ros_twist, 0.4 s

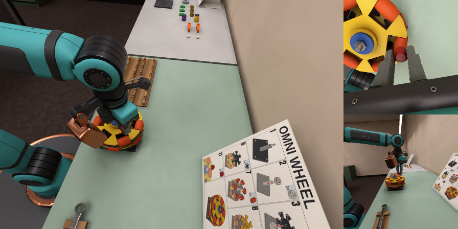R 465 15 144, 0 -1 -100, 77 -64 1, 20. Camera 590 -260 581, 3 60 -80, 100 2 5

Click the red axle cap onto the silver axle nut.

twist: {linear: {x: -0.064, y: 0.093, z: 0.015}, angular: {x: 0.00, y: 0.01, z: -0.01}}
gripper: {position: 0.000}
